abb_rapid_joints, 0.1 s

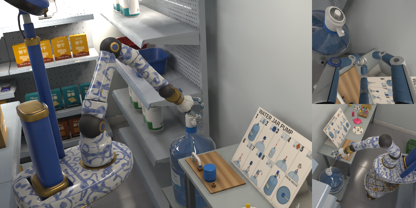R joints -30 31 -38 121 -46 -18 117, 625 -23 193, 71 -4 -70, 31 -88 36, 33, tips 0 -21 146, 28 16 147, -18 10 146. Torso joints 577. Camera -461 -1278 1001, 51 76 -41, 80 -59 -9
MoveAbsJ [-30.0,30.5,-37.9,120.9,-46.4,-18.1,117.3], vmax, fine, tool0;
g_MoveTo 33.0;
Set_thumb [0.0,-20.8,146.5];
Set_index [27.7,15.7,146.5];
Set_middle [-18.0,10.5,146.0];
Set_torso [576.6];

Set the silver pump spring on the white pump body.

MoveAbsJ [-30.2,30.4,-33.5,117.2,-51.7,-16.9,120.1], vmax, fine, tool0;
g_MoveTo 18.2;
Set_thumb [0.0,-17.4,145.1];
Set_index [28.0,15.8,146.6];
Set_middle [-14.2,6.6,144.7];
